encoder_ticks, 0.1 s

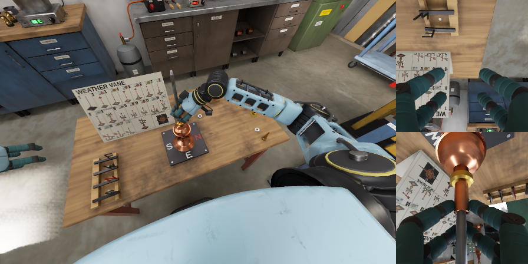R joints 47 48 -53 116 71 -61 -98, 489 -61 252, 31 60 -74, -89 46 0, 15, tips 19 -16 132, 19 15 132, -19 8 129, -19 -8 129. L joints 72 104 -74 126 80 -60 -64, 440 420 294, 50 0 -87, 0 100 0, 43, tips 18 29 131, 19 -30 131, -19 -29 131, -19 29 131. Torso joints 692. Base. Camera 119 -22 678, 51 -18 -84, -34 -94 0
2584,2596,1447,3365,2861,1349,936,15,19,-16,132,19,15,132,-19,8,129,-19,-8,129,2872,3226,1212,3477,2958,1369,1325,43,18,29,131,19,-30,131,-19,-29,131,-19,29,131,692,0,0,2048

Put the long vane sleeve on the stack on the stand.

2585,2596,1447,3366,2860,1347,938,20,19,-20,131,19,19,131,-19,13,129,-19,-13,129,2872,3226,1212,3477,2958,1369,1326,43,18,29,131,19,-30,131,-19,-29,131,-19,29,131,692,0,0,2048
